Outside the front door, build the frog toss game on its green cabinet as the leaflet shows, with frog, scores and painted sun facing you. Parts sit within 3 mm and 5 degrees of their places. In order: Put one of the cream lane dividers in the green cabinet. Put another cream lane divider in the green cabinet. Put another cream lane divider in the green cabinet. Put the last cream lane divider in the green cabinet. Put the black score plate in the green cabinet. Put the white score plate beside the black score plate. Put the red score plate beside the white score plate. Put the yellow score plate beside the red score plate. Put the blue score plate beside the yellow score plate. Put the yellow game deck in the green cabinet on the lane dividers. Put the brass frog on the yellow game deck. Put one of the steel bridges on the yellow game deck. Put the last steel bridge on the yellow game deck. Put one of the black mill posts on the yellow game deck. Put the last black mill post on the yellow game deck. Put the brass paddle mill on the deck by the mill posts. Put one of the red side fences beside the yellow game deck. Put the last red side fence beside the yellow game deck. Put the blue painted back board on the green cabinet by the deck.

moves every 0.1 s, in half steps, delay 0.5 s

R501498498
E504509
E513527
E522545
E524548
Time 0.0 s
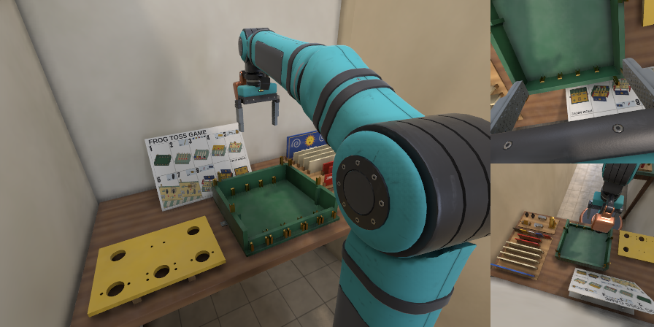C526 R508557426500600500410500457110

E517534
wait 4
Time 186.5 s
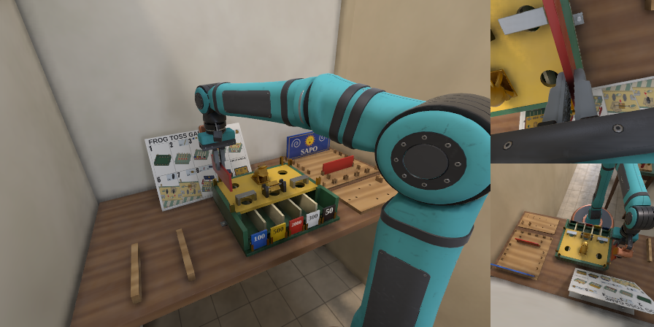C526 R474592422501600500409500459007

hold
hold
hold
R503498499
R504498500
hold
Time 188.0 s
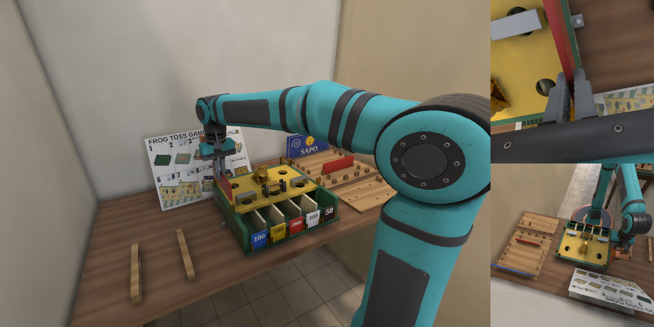C526 R473599422501600500409501459007

R502528501
R503522499
R501514498500500500520
R501506498
hold
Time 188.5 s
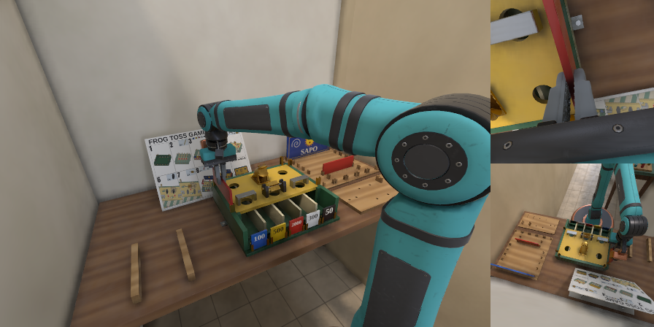C526 R473604422500600500409500459007

hold
hold
hold
R503474499
R503450499
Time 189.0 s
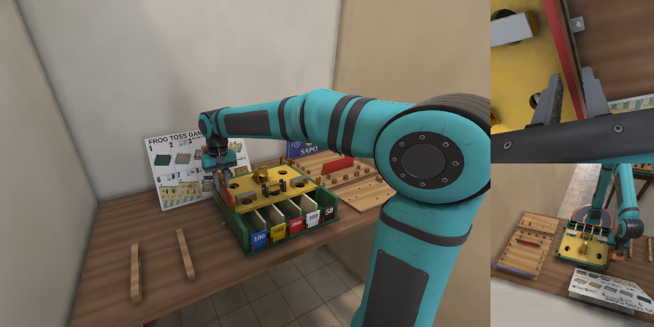C526 R473609422500600500409500459027

R511422505
R524412511500496500500
R549422527500486500500
R574444540500474500500
R594476554500466500500
R606496560501462498500
R611508564501462498500
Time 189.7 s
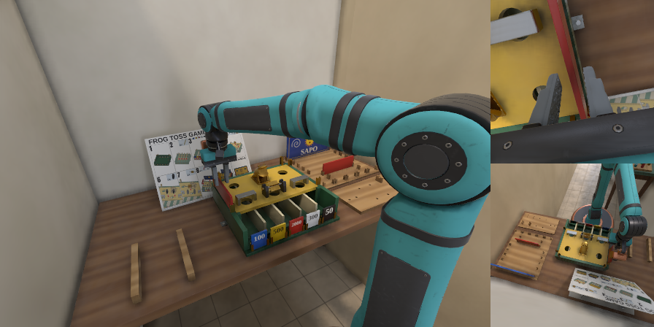C526 R474602422500600500409500459027

R613512562501462498500
R612512564500462500500
R612512564501462499500
R614512565501462499500
R613512563500462497500
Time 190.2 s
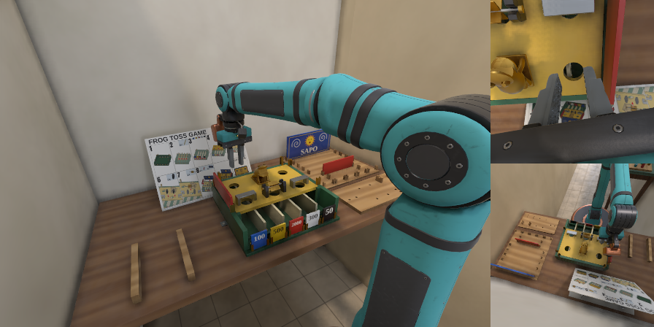C526 R490592432499600500418499442027

R613512564500462497500
R612512564501464497500
R612512563502464499500
R612512563502462499500
R612512563502462499500
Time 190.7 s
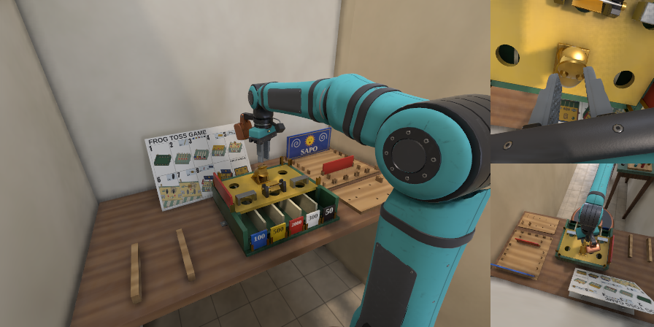C526 R515595446499600500439499421027

R612512564501462497500
R612512563501464497500
R611512565500462498500
R610512565500462498500
R611512564500462498500
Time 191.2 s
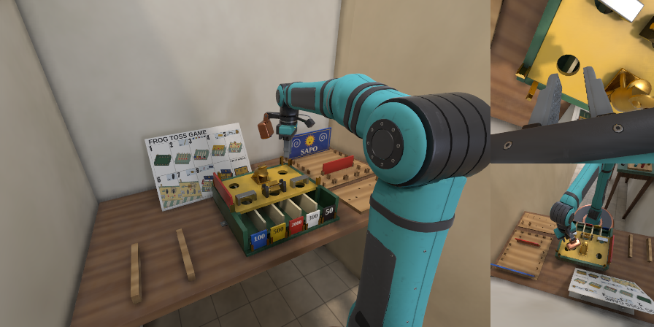C526 R540597461499600500464500407027

R610512563502464498500
R611512563502464498500
R611512563500464498500
R610512564500462498500
R606520560500460498500
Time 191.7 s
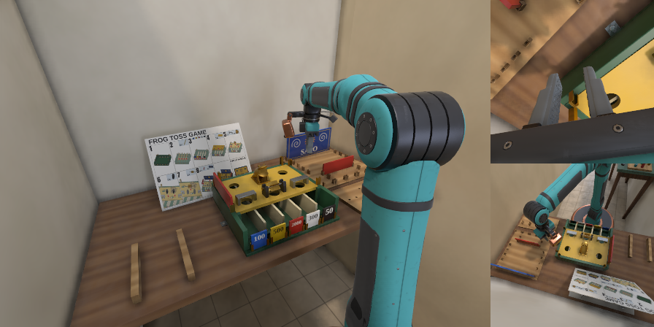C526 R565601476499600500493500400027

R598530555500462498500
R579548544501472498500
R557562531501484498500
R530566517
R513556506
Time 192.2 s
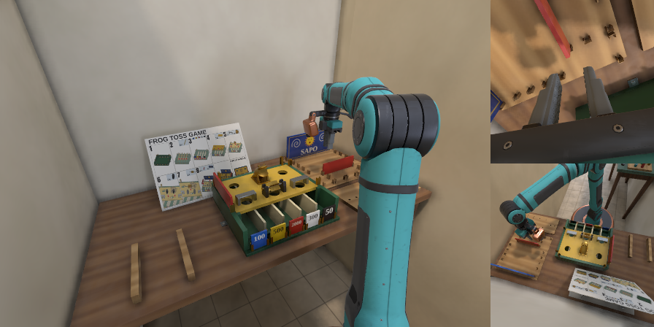C526 R590604490499600500522500402027

R504534500
hold
hold
hold
hold
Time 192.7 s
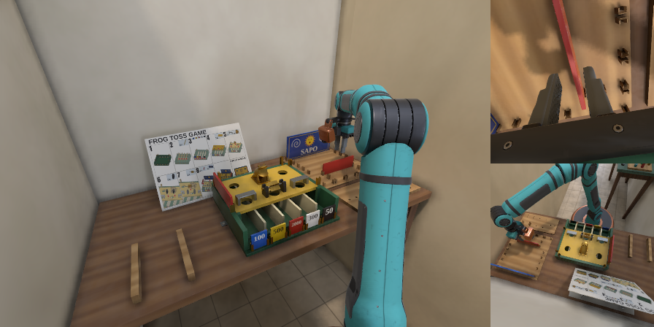C526 R607615500500600499541500409027

hold
R497496497
R495496496
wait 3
R500518500502498501500
R500538500
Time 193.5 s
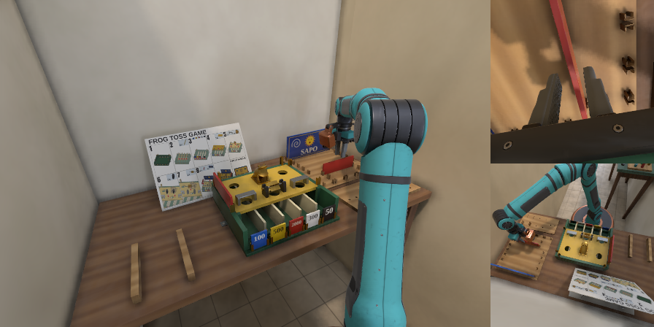C526 R607620500500600500541500409027

R501552498
R499548497
R499530497
R499512497
hold
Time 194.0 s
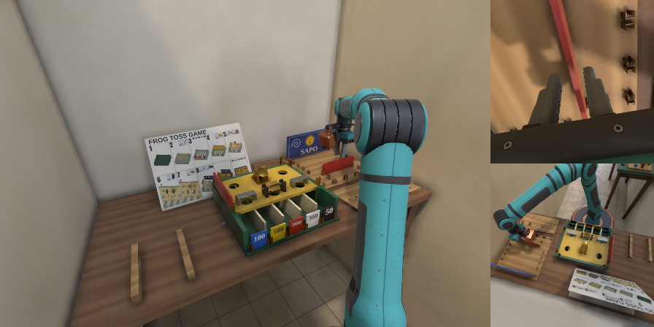C526 R607622500500600500541500409027

R499496497500500500473
hold
hold
hold
hold
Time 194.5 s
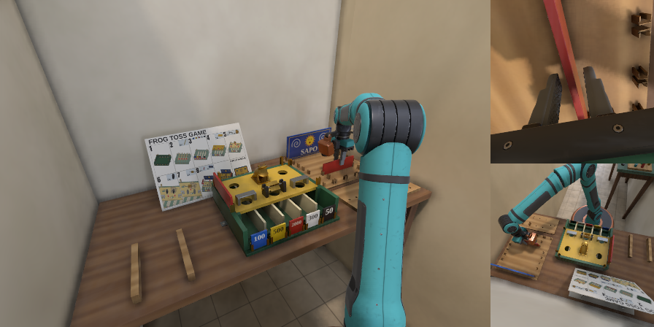C526 R607630500500600500541500409027

hold
R499474497
R497448497
R493424492
R488416488500502500500
R480424482500512500500
R471438476500524500500
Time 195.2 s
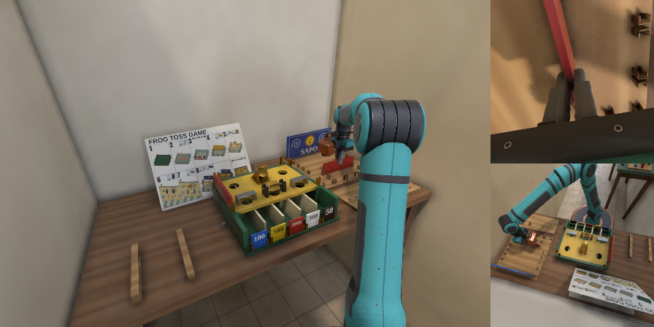C526 R607630501500600500541500409007

R461454468500536500500
R456466464500542500500
R450472459500546500500
R447476455500546500500
R446476455500546502500
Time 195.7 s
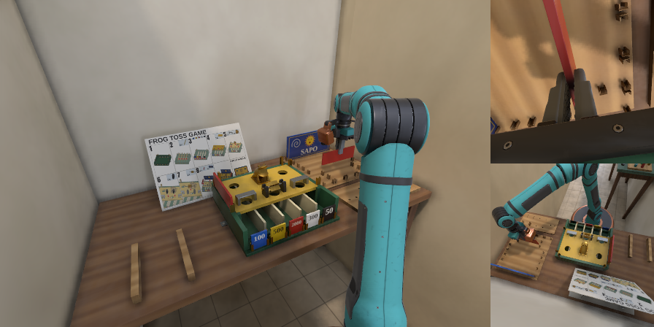C526 R604614499500600500538500407007

R446478453500544502500
R445478455500546500500
R445478453500546500500
R444476455500546500500
R445478454500546500500
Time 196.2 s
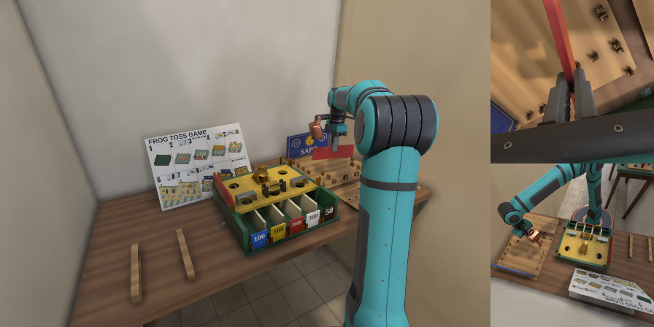C526 R594608490500600500505500400007

R446478455500544500500
R445478454500544500500
R445478455501546502500
R444476455501546502500
R445478454500546500500
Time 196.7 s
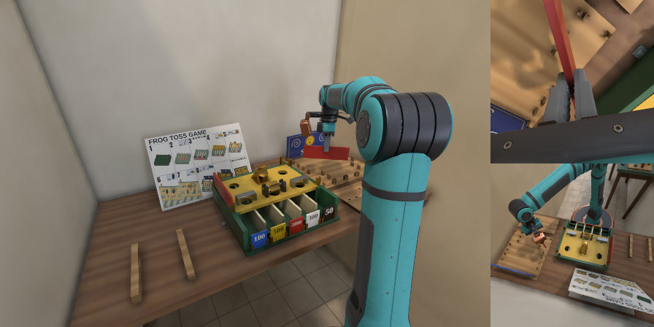C526 R582603480500600500469500405007

R445478453500546500500
R445478455500546500500
R445478453500546500500
R447482457500544500500
R453488460500542500500
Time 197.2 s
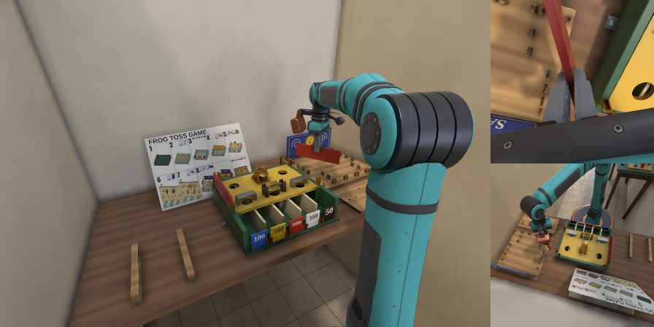C526 R570599471500600500437500422007

R464506470500530500500
R477522480499516502500
R489522490499506502500
hold
hold
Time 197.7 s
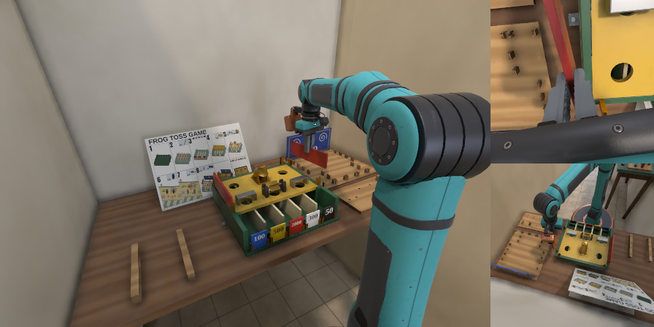C526 R557595461501600500414501449007

hold
R500504496503500499500
R500512496
R500518496
R499520497
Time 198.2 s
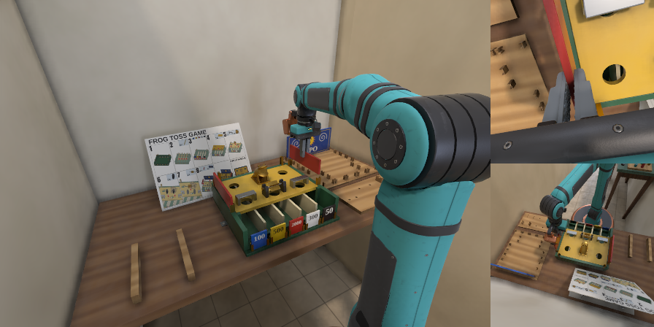C526 R554598458500600499409500459007

R498522499
R499526497
R499530497
R499530497
R499522497
R501514498500500500520
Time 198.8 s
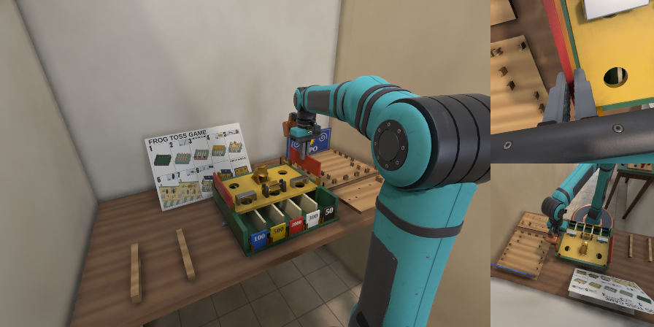C526 R554602458500600500409500459007

hold
hold
R499498497
hold
hold
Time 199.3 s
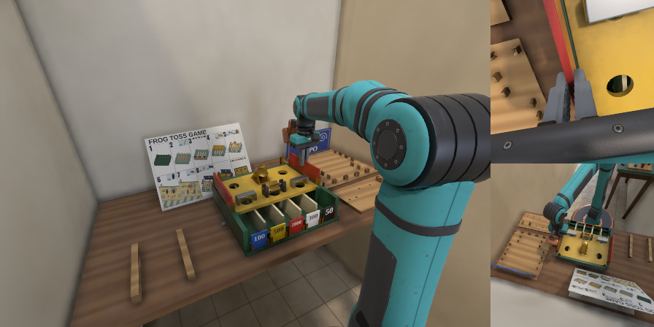C526 R553608458500600500409500459007

R499476497
R500454500500498500500
R506440516502490501500
R512446536500482500500
R519464562500470500500
R525484578500462500500
R529496586500458500500
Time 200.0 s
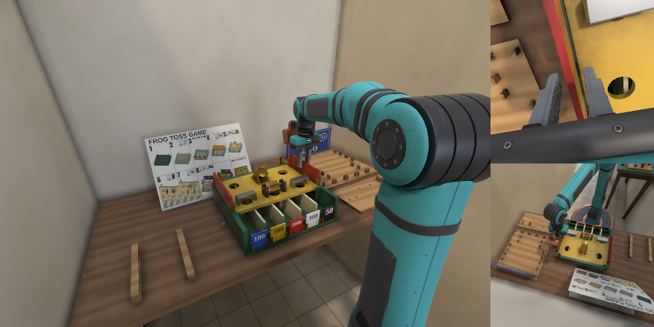C526 R553609458500600500409500459027

R530498588500458500500
R528498588500456500500
R529498587500456500500
R528498588501456499500
R528498589502458499500
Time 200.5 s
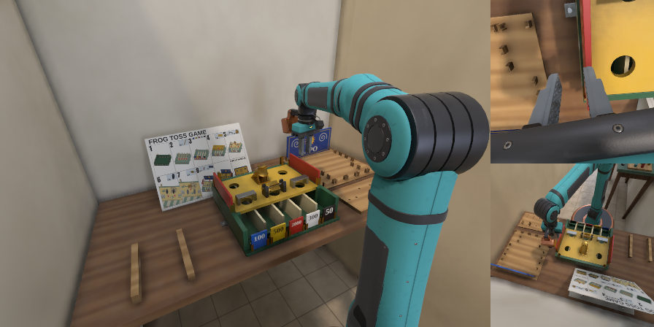C526 R556599468500600501417500444027

R528498589502458499500
R530500588500458500500
R529500587500456500500
R527498587500456500500
R527498588502456499500
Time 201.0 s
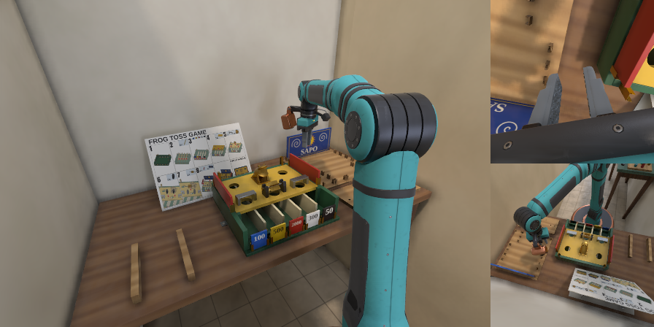C526 R563599488500600500441500420027

R529498587502458499500
R528498588500458500500
R528498587500458500500
R526500588500456498500
R528498587502456498500
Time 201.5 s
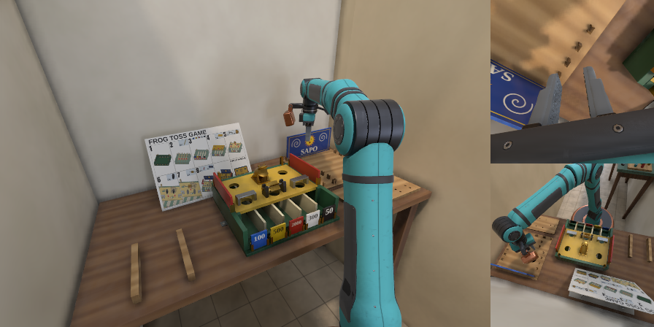C526 R570599508500600500471500404027

R528498587502456500500
R528498586500458500500
R524500576500462500500
R520498565501468498500
R513496544501478498500
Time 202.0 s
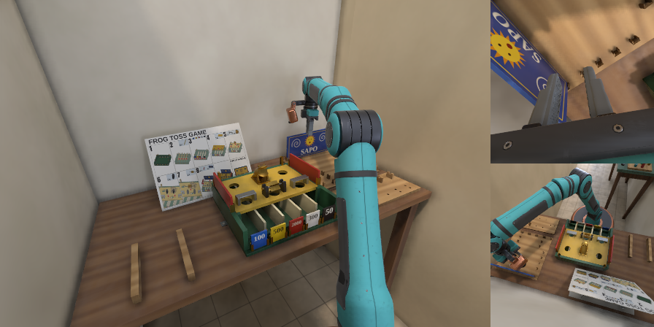C526 R576599529500600500505500400027

R509496527501486498500
R502498510500494500500
hold
R499496497
hold
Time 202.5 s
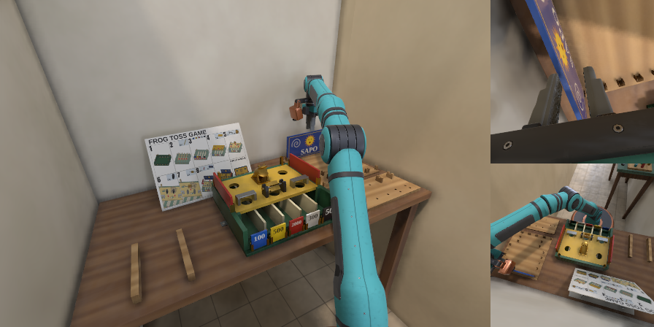C526 R582600548500600500536500407027

hold
R499510497
R499526497502500501500
R499538497
R499540497
R499538497
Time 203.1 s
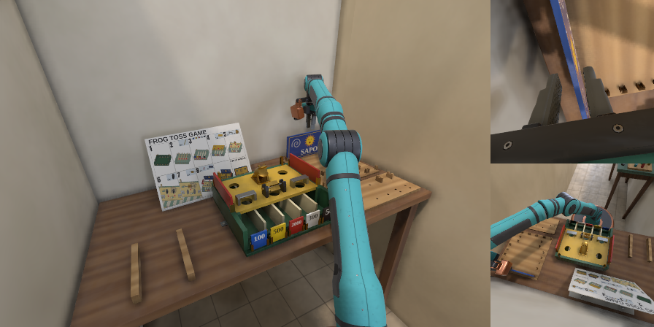C526 R584600552500600500541500409027

R499534497
R499520497
hold
hold
R499496497500500500473
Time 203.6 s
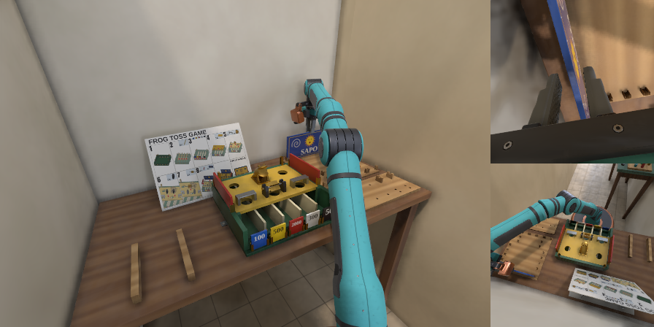C526 R584606552500600500541501409027

hold
hold
hold
hold
hold
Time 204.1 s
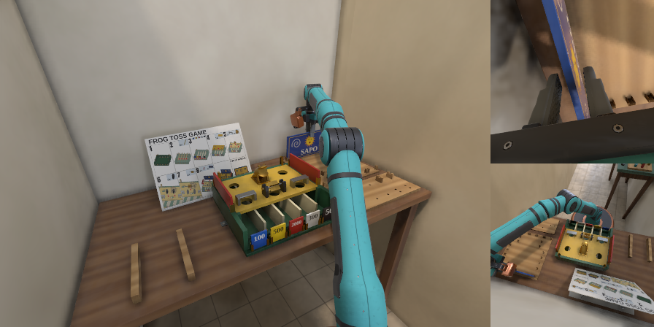C526 R584611552500600500541501409027

R499474497
R500452496
R502428490
R505422478
R509434447
R503452416
R478464398
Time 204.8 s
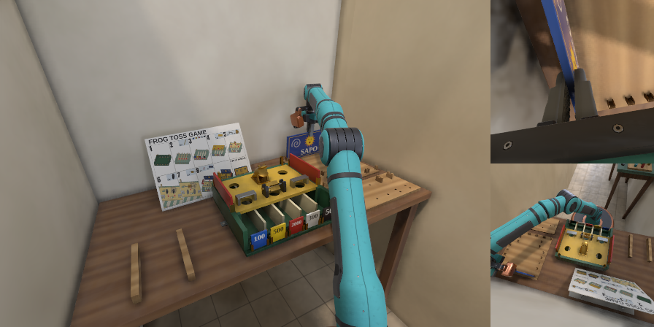C526 R584610552500600500541500409007

R447468399
R422472410
R411470416
R407468419
R405468420
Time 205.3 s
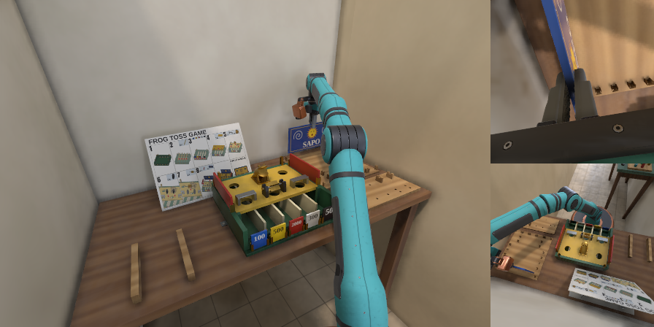C526 R585597544499600500541500409007

R405470420
R406470420
R406470420
R406470420
R405470420
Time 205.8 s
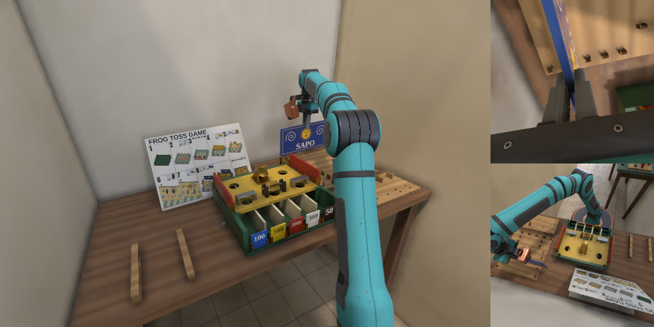C526 R569591524500600501541501409007

R405468420
R406468420
R406470420
R406470420
R405470420
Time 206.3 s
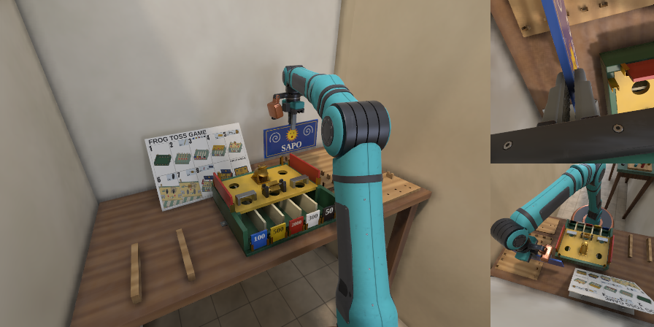C526 R548585507500600501541501409007

R405470420
R406470420
R408474421
R415480426
R435500444
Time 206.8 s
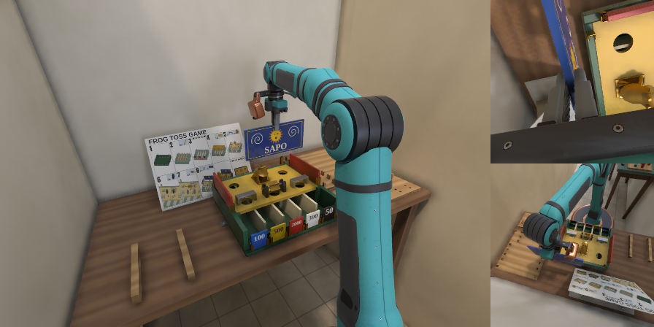C526 R527579489500600501541501409007

R463518466
R485520484
hold
R499500497
hold
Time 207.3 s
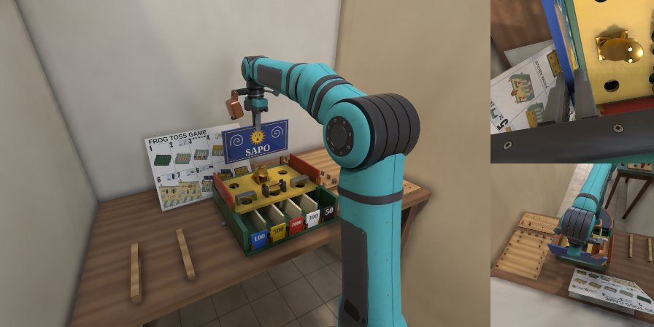C526 R506574472500600501541501409007

hold
hold
R501496498
hold
R503496499
